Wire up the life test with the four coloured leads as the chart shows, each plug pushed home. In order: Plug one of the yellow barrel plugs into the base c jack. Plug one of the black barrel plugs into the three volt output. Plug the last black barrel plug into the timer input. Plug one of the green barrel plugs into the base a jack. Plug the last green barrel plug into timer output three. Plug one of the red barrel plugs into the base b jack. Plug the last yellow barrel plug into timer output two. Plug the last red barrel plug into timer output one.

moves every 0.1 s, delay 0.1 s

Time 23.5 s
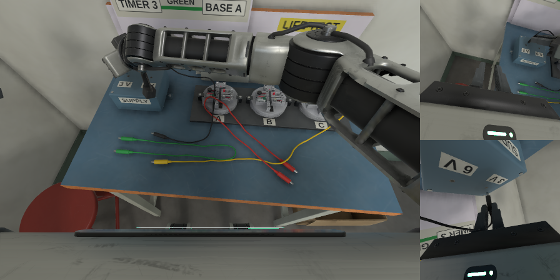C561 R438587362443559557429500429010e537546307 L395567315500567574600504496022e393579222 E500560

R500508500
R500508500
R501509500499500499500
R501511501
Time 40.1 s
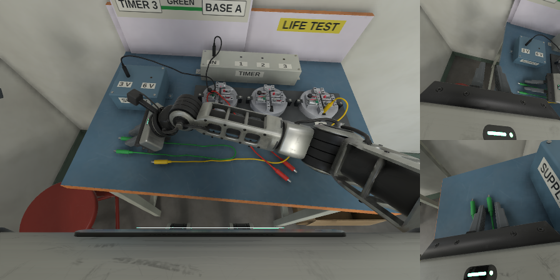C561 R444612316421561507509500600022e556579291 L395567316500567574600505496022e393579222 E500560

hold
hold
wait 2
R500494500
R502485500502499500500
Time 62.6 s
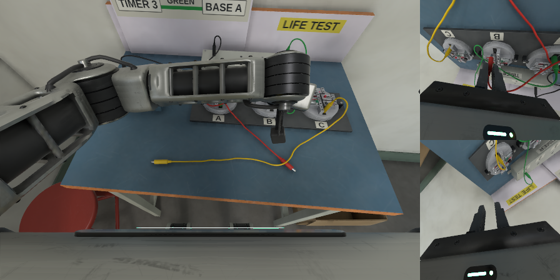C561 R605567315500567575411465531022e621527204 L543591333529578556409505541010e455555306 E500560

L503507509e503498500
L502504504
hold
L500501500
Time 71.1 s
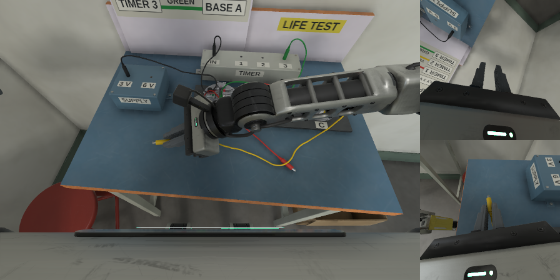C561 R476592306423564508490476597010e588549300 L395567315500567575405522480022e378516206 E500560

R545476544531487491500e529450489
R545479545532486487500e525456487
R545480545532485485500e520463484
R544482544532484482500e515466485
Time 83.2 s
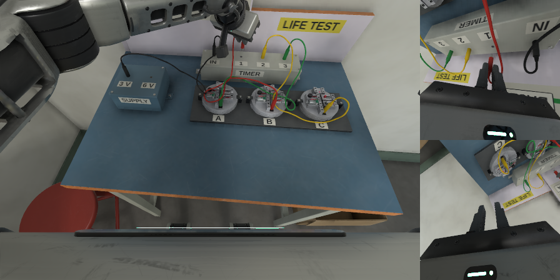C561 R604566315500567574405478520022e620545205 L525585386537576553418500557010e449535312 E500560

hold
L499506500501500499500
L499512500502500499500
L500513499
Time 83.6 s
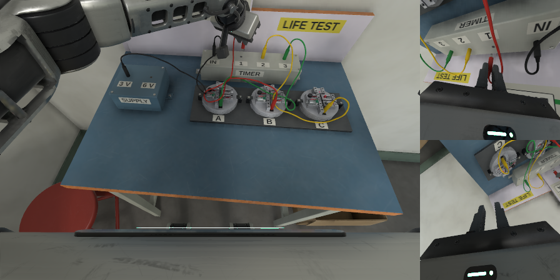C561 R604567315500567574405478520022e620545205 L525586386537576554418500557010e449536312 E500560

L501509499
L501508500
L500509500
L499510500499500501500
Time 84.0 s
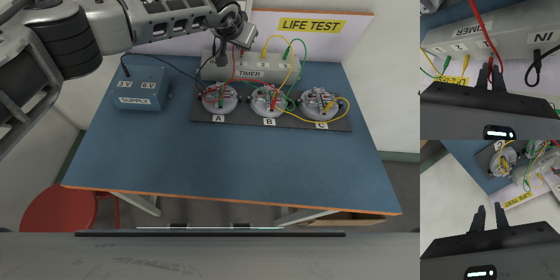C561 R604567315500567574405478520022e620545205 L525591386537575554418500557010e449538311 E500560

L499512499
L499515499498500501500
L498517499
L498516499497500502500
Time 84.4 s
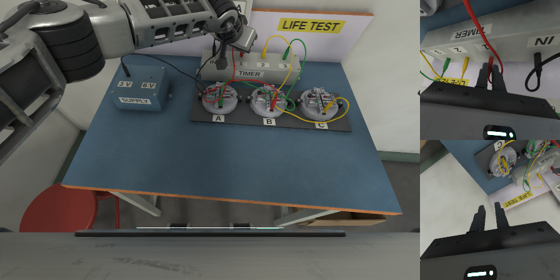C560 R605566315500567574405478520022e620546206 L525593387538575555418500557010e450540311 E500560

hold
hold
L499507500498500501500
L499503500499500500500
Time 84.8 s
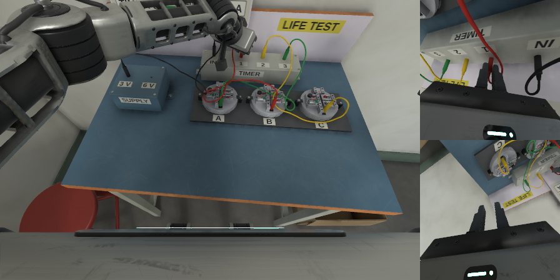C560 R605566315500567574405478520022e620545206 L525594387538575554418500557010e450540311 E500560

L499500500500500500500
L500498500
hold
hold
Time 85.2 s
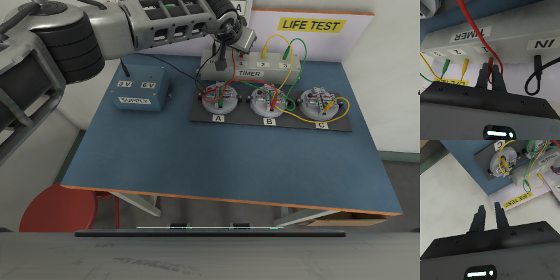C561 R604566315500567574405478520022e620545205 L525593386538575554418500557010e449540311 E500560

L500498500501500500512
hold
hold
hold
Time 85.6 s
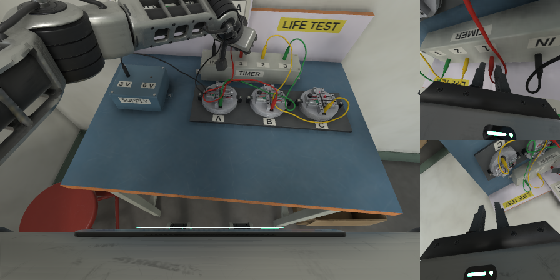C561 R604566315500567574405478520022e620545206 L525593386538575555418499557022e449539311 E500560

L498497499
L496491495
L492479489500500499500
L487466483501500499500
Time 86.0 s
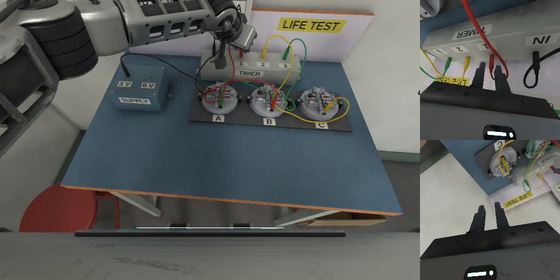C561 R604567315500567574405478520022e620545205 L524590384538575555418499557022e447538311 E500560

L482456476502500499540
L478451470503499498540
L475456463504500497540
L473464459504500497540
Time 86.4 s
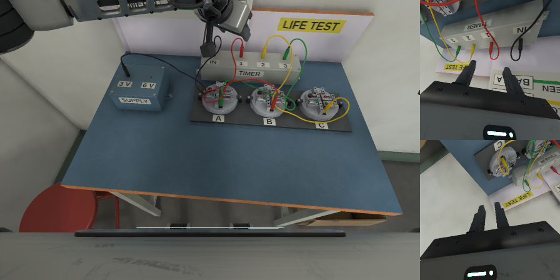C561 R604566315500567574405478520022e620545205 L516571373540571558418499557062e431528311 E500560

L474472461503500497540
L479479468502500498500
L486487478
L492494488
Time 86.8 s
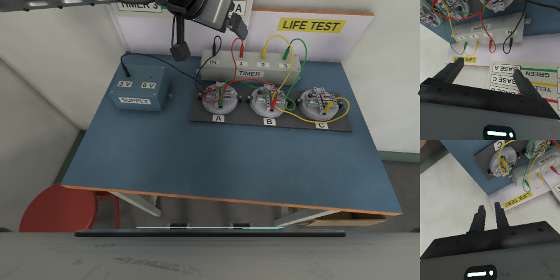C561 R605566315500567574405478520022e620545205 L505559358542567561418500557110e413522306 E500560

L497497494500501500500
hold
hold
hold
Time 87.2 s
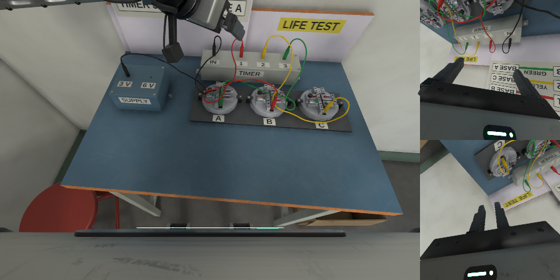C561 R605566315500567574405478520022e620545205 L504558355542567561418500557110e410522304 E500560

hold
hold
hold
hold
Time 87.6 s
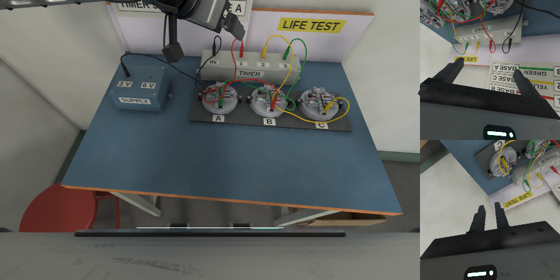C561 R604566315500567574405478520022e620545205 L504558355542567561418500557110e410521304 E500560

hold
hold
hold
hold
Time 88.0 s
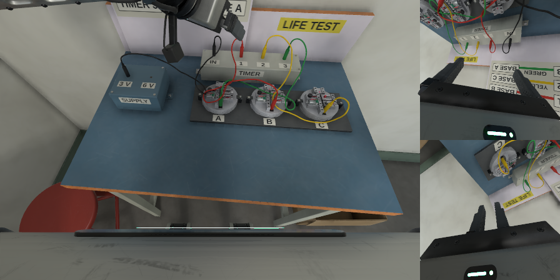C561 R604567315500567574405478520022e620545205 L504558355542567561418500557110e410521304 E500560

done
